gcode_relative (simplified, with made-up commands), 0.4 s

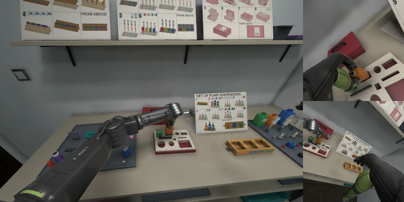R 333 -337 463, -1 0 -100, 100 0 -1, 96, tips 15 -12 123, 21 106 124, 4 106 125, -13 107 122, -28 104 102. L 632 -22 112, -3 0 -100, -97 -24 3, 21, tips 15 -28 124, 24 -64 125, 6 -64 125, -10 -43 56, -22 -42 51. Base. Head 10 30. Camera 113 11 605, 85 15 -51, 17 -99 0

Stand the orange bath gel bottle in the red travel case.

T1 G91 G1 X-0.1 Y0.6 Z0.2
T2 G91 G1 X0.1 Y0.5 Z-1.7 A0.0 B0.0 C0.0 S6.6
